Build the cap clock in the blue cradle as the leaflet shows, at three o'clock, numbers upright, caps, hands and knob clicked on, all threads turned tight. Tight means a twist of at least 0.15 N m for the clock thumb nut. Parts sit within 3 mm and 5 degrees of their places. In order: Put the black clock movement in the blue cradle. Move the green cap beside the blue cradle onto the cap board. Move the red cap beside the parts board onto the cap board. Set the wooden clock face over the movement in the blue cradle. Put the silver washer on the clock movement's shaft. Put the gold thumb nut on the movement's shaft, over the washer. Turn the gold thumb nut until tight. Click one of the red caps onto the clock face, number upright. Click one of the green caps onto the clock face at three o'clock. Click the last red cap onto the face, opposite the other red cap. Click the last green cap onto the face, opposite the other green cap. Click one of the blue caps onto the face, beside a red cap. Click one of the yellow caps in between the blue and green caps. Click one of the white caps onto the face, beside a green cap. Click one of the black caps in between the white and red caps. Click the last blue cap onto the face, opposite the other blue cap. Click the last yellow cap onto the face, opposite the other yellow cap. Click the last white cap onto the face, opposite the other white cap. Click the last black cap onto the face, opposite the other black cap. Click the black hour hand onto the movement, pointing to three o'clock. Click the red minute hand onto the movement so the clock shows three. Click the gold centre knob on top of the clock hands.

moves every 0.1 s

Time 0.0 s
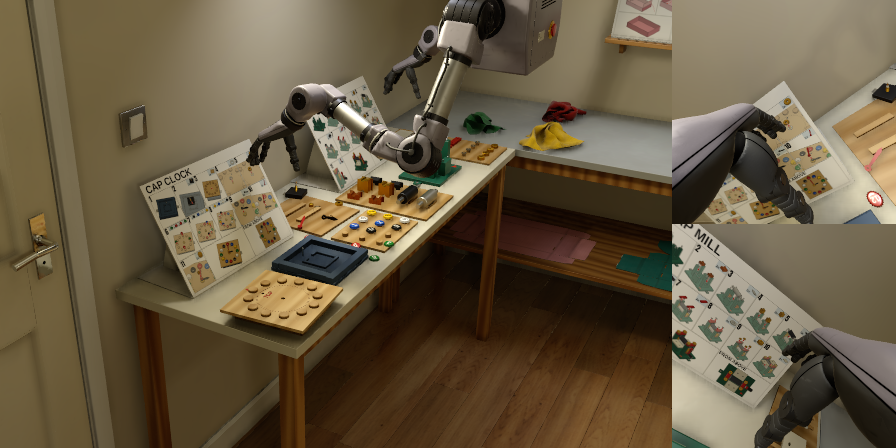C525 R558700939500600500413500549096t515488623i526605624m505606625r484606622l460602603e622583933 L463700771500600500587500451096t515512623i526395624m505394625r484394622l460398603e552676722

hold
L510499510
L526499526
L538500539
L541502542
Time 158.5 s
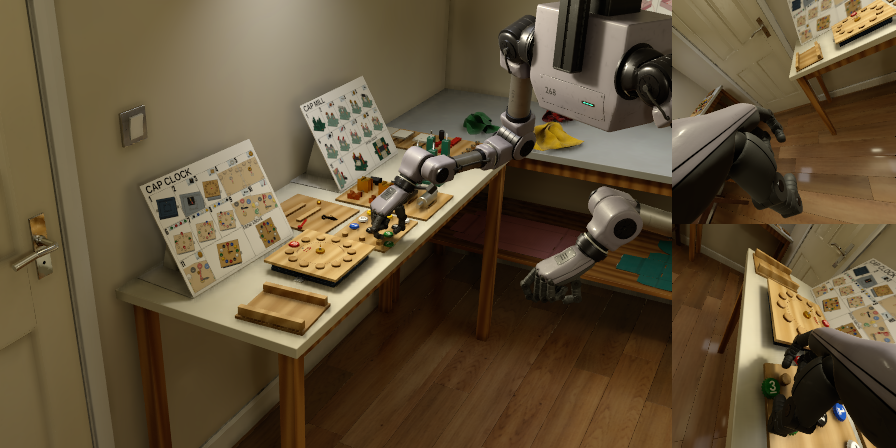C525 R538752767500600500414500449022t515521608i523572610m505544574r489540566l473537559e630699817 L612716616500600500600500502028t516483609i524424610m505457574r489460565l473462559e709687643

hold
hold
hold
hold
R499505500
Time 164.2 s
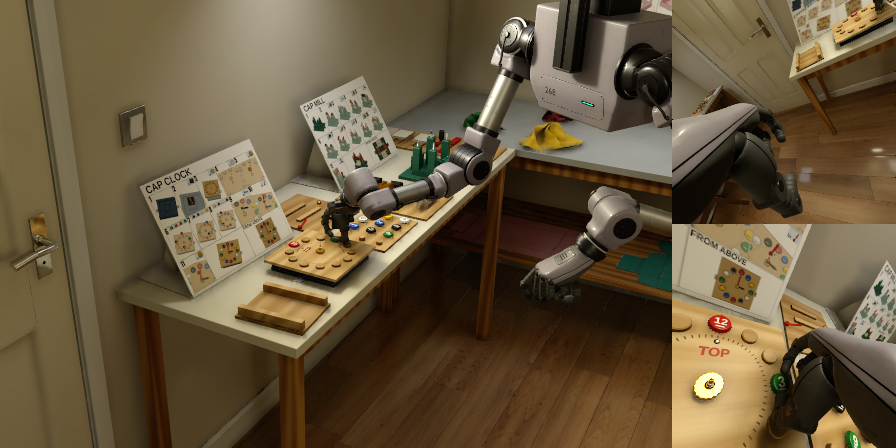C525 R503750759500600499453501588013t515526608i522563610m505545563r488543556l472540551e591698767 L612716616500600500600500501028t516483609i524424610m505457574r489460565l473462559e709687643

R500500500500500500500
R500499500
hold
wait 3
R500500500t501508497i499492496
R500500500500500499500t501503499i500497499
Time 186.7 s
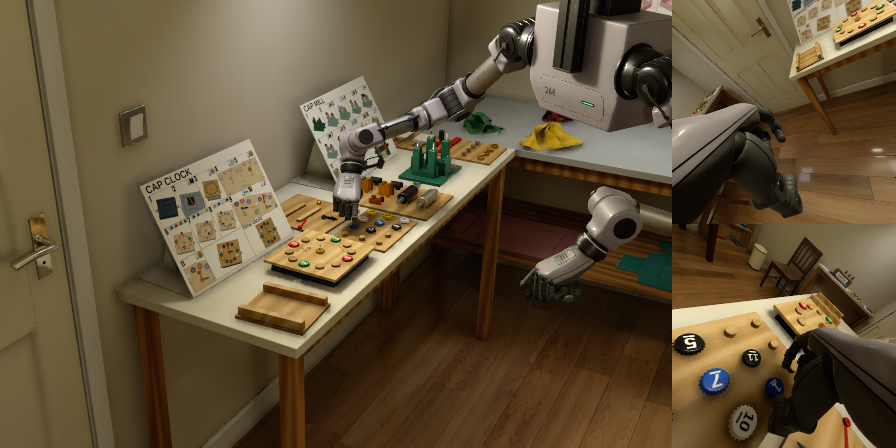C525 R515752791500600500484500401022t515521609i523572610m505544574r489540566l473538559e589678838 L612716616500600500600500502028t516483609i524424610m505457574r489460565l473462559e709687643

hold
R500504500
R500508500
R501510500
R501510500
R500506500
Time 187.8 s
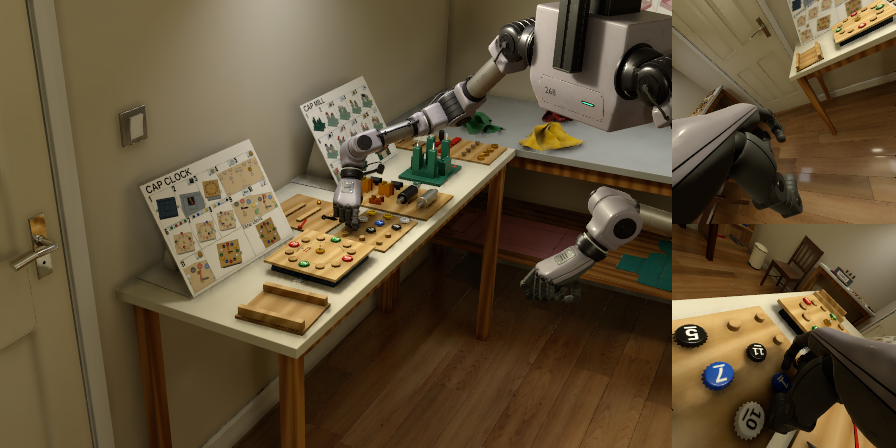C525 R515756791500600500484500401017t515524609i523569610m505544574r489540566l473538559e589681835 L612716616500600500600500502028t516483609i524424610m505457574r489460565l473462559e709687643

Ri500495500
Ri499495500
Rt500501500i499495500
Rt500498499i500499499
Rt501501499i500498498m500500499r500500499l500500499
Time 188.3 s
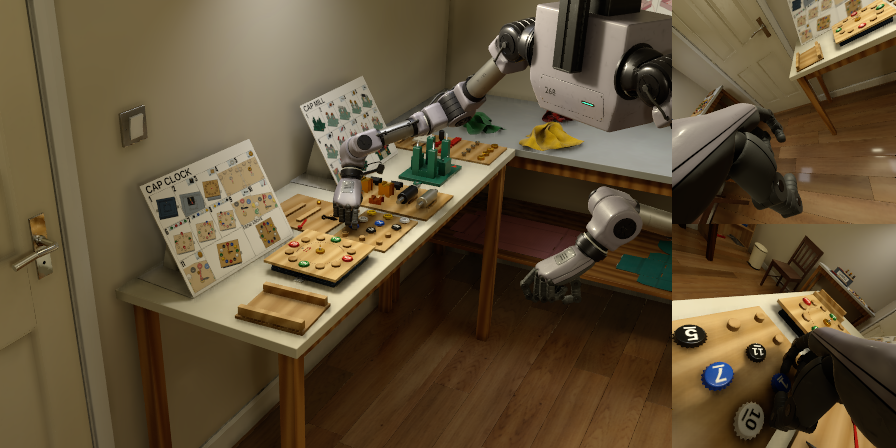C525 R515756791500600500484500401014t515525609i522564610m505544574r489540566l473538559e589681835 L612716616500600500600500502028t516483609i524424610m505457574r489460566l473462559e709687643

Rt501503498i500498498m500500497r500500497l500500497
Ri500496499
Rt500503499m500500497r500500497
Rt500503499i500494498m500500497r500500497l500501498
Rt500504499m500500497
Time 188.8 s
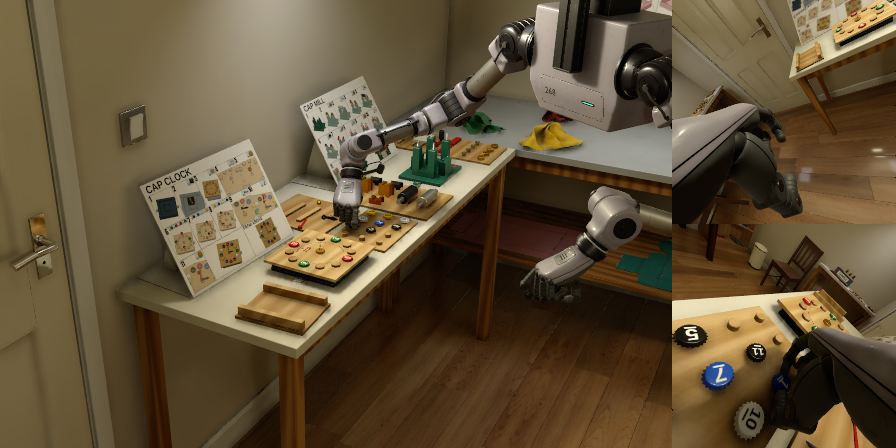C525 R515756791500600500484500401013t515526608i522564609m505544570r489540561l473538556e589681835 L612716616500600500600500502028t516483609i524424610m505457574r489460565l473462559e709687643

Rt500505499i499493497m500500497r500501497l500500498
Rm500500497l500501498
Rt501506498i500492497m500500497r500501498
Rt501507497i499491496m500500497r500501498l500501498
Rr500501498l500501498
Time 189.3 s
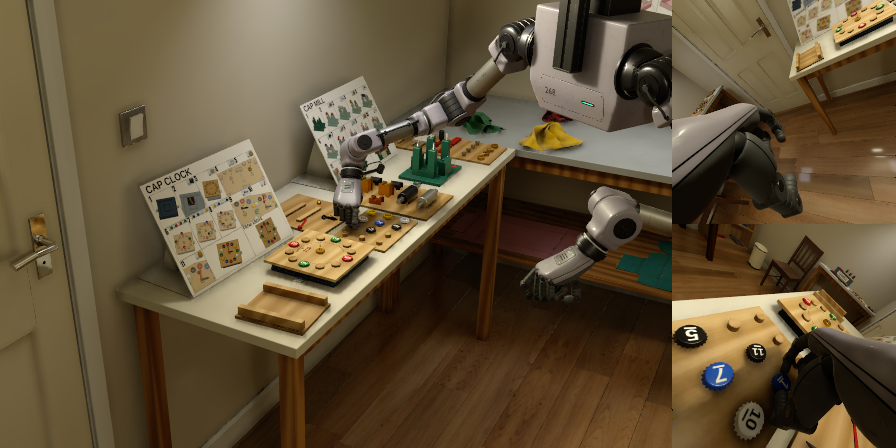C525 R515756791500600500484500401013t515526608i522564610m505544565r488542558l472539553e589681835 L612716616500600500600500502028t516483609i524424610m505457574r489460565l473462559e709687643

R499498500m500501498r500501498
R496487497
R490475491t501506498i499492497r500501499l500500499
R479474481t501503499i499495498m500501499
R469479469500499500500i500496498
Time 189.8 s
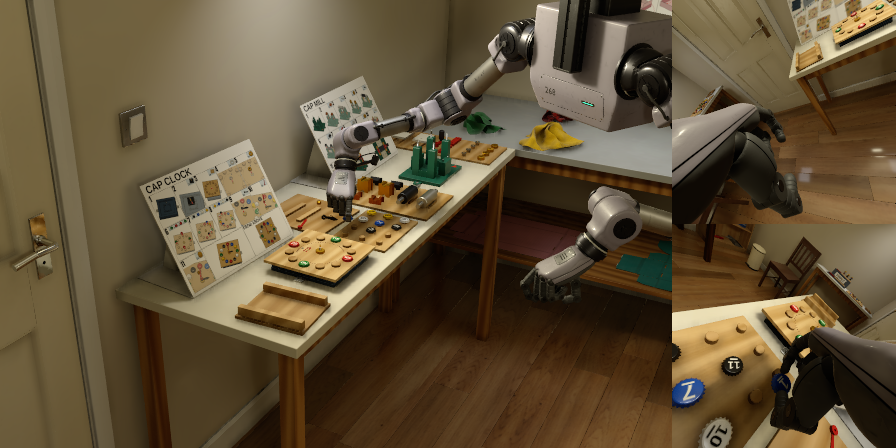C525 R508747786500600500484500401014t515526609i522564610m505545563r488543556l472540551e586680834 L612716616500600500600500502028t516483609i524424610m505457574r489460566l473462559e709687643

R464487463m500500501r500499501l500500501
R461491462500499500500i500495498
R460496462
R461499462500499500500t501504498i499494497
R463505463t501505498i499493497m500500499r500501499l500500499
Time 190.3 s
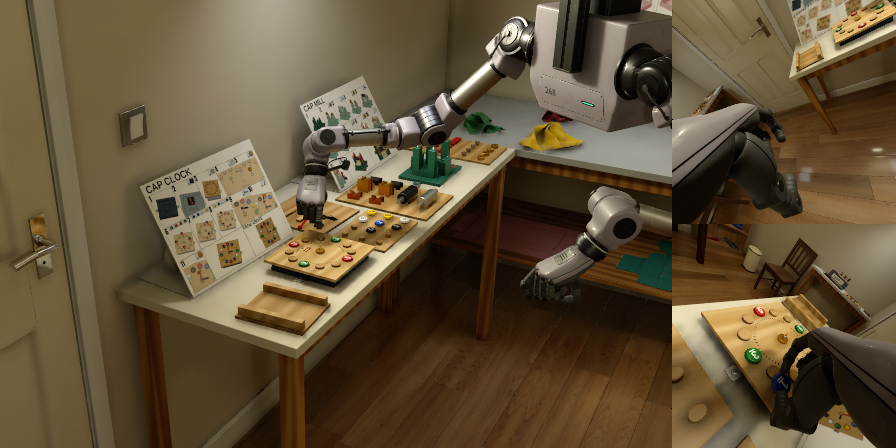C525 R490744767501600499486499401014t515526609i522564610m505545564r488542557l472540552e569684804 L612716616500600499600500502028t516483609i524424610m505457574r489460565l473462559e709687643

R466510467501499501500t501507497i499492496
R479510478t501508497i499491496
R492507491501499501500
hold
Rt502505498i500494497m500500499
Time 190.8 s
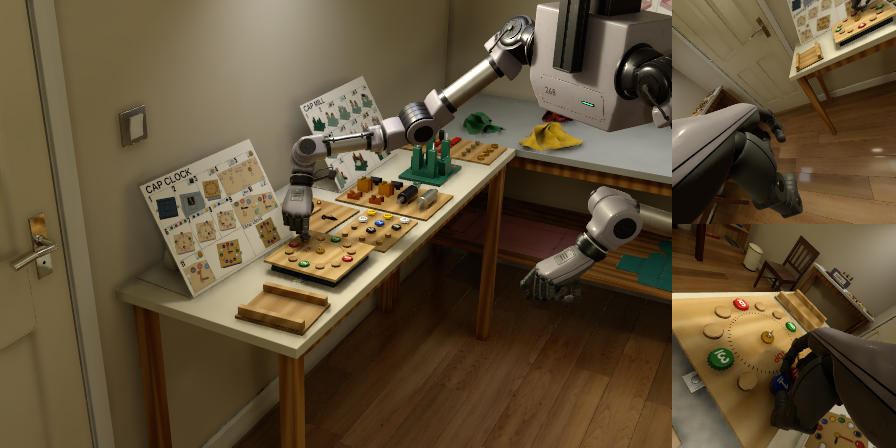C525 R481748758501600500488500401013t514526609i522564610m505545563r488543556l472540551e557677787 L612716616500600500600500502028t516483609i524424610m505457574r489460565l473462559e709687643

Rt502503499i500496498
Rm500500501l500500501
R500501501r500499501
R501502500502502500500m500500502
R501503499504504501500
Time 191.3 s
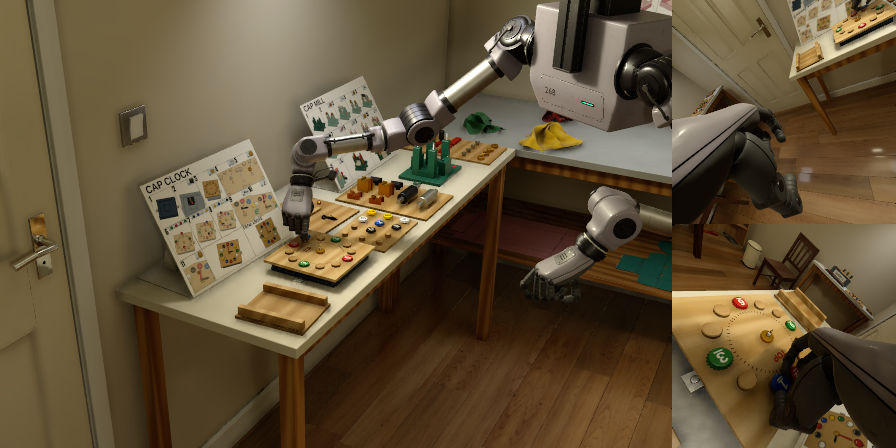C525 R481748758500600501486501401014t516526609i522564610m505545564r488542557l472540552e558678787 L611716616500600500600500502028t516483609i524424610m505457574r489460565l473462559e709687643

R501506499
R501506500501501500500
R499505501
R500506500
R500507500t500503499r500500501l500499501
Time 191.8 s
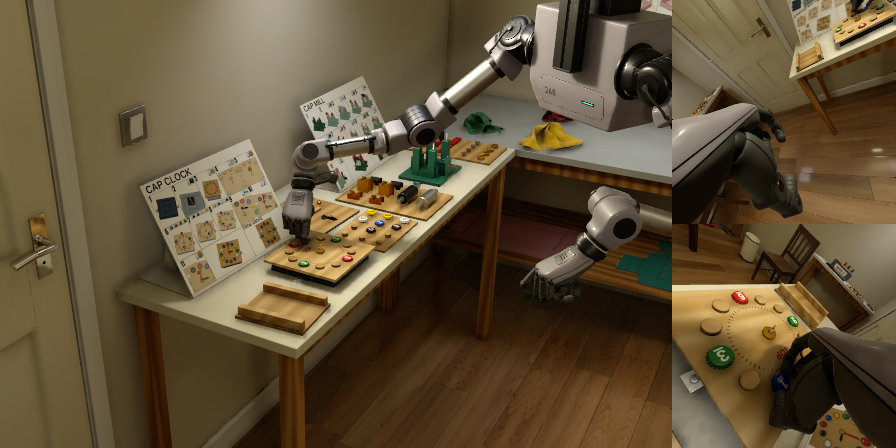C525 R481751758500600504484504401014t516526608i522564609m505545565r488542557l472540552e559679786 L612716616500600500600500501028t516483609i524424610m505457574r489460565l473462559e709687643

R501508500t500504499i500495498
R500500500t499505499i499493498m500500499r500500499l500500499
R501499500t499506499i499492497r500501498
hold
Rm500500499
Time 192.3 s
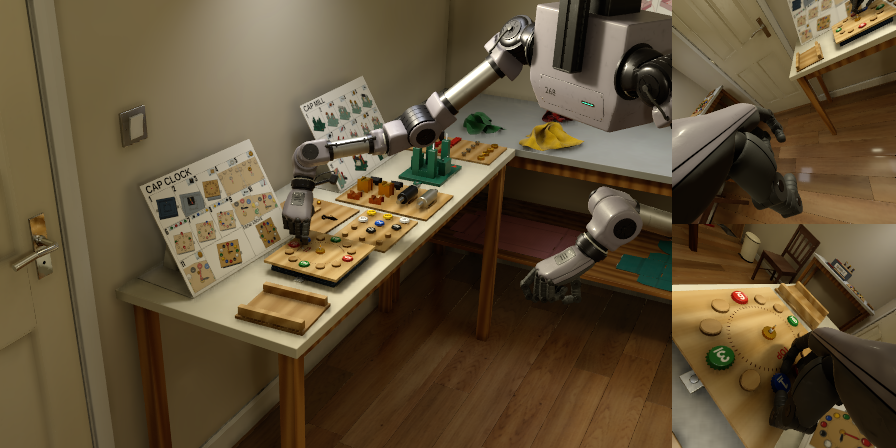C525 R481751758500600504484504401014t516526608i522564610m505545564r488543556l472540551e559679786 L612716616500600500600500502028t516483609i524424610m505457574r489460565l473462559e709687643

R500501500
hold
R500500500
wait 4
Rt500503499i500496498
Rt500501500i500499500
R501501501t500499500i500501500
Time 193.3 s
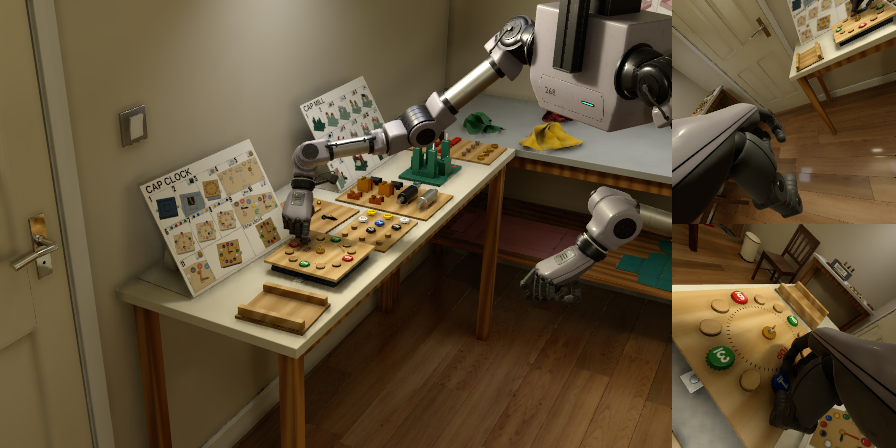C525 R481751758500600504484504401014t516526608i522564610m505545563r488543556l472540551e559679786 L612716616500600500600500502028t516483609i524424610m505457574r489460565l473462559e709687643

hold
Rt500498500i500502500
Rt500498500
Rt500495500i500505500
Rt500497500i501506500m500499505r500498504l500499504
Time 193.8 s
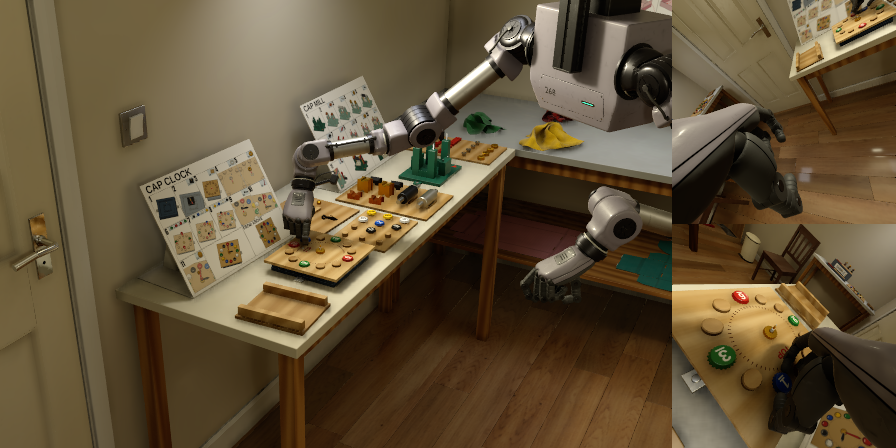C525 R481751758500600504484504401020t515522608i523568610m505545563r488543556l472540551e559679787 L612716616500600500600500502028t516483609i524424610m505457574r489460565l473462559e709687643

Rt500499500i500504500m500498507r500499505
Rm500498508r500499505l500499505
Rm500500506r500499505l500499504
Rm500501504r500499505l500499504
Rr500499504
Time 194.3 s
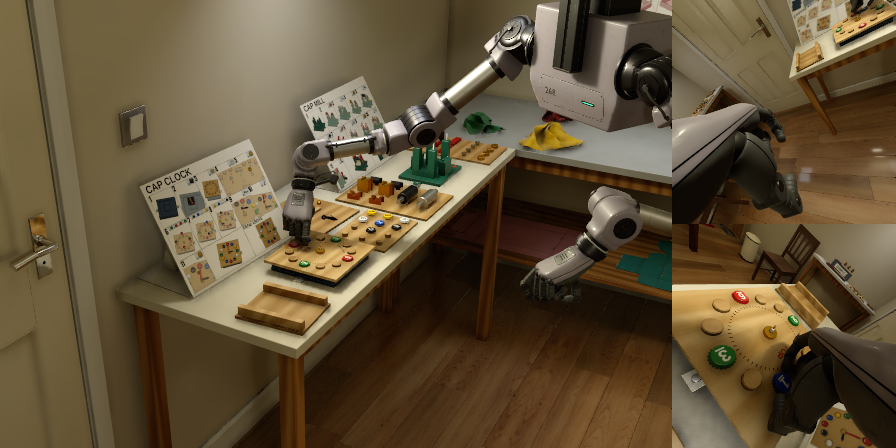C525 R481751758500600504484504401021t515522608i523571610m505544573r489541565l473538559e559679787 L612716616500600500600500502028t516483609i524424610m505457574r489460566l473462559e709687643

hold
Rm500500501
hold
R502495503500499500500
R508486509500496500500
R516482520499492500500
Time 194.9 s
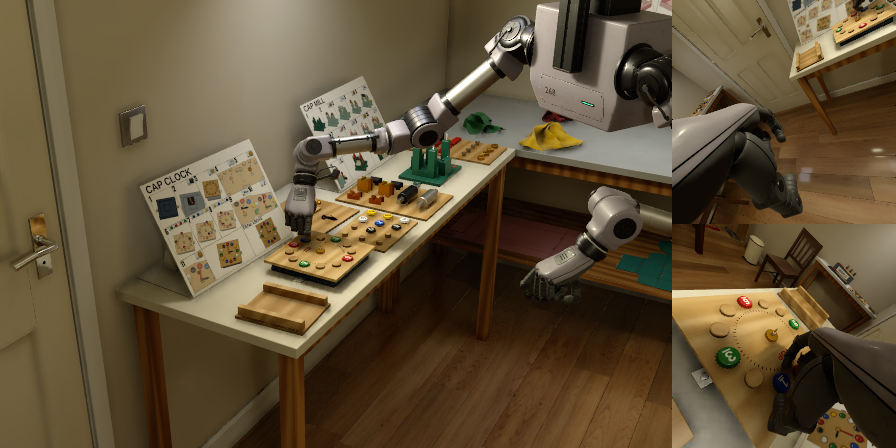C525 R483747761499600504488504401021t515522608i523571610m505544574r489540566l473538559e561680790 L612716616500600500600500501028t516483609i524424610m505457574r489460566l473462559e709687643

R527487531498488499500
R534492540498484499500t500499500i500501499
R536496543498483499500
R537498544498482499500i500501500
R537500544498483498500
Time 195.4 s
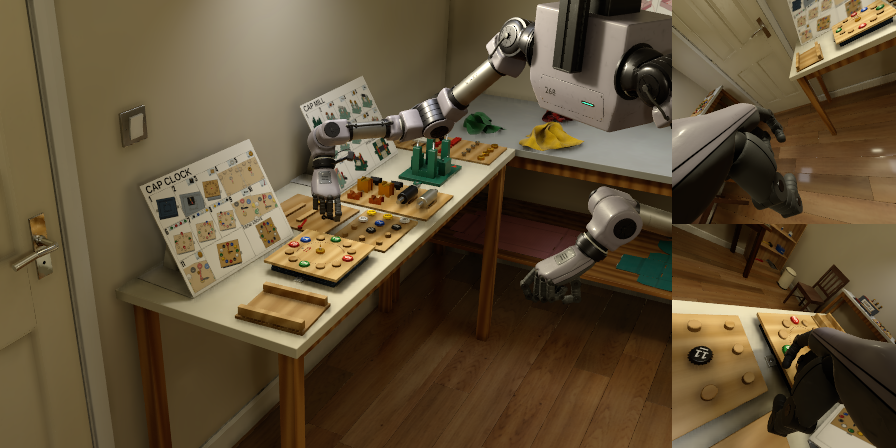C525 R501744782499600501517501401022t515521608i523572609m505544574r489540566l473538559e571682815 L612716616500600500600500501028t516483609i524424610m505457574r489460565l473462559e710687643

R536501542497483498500
R535502542497483498500
R536504544498483498500
R535506543498483498500
R535510542498483498500
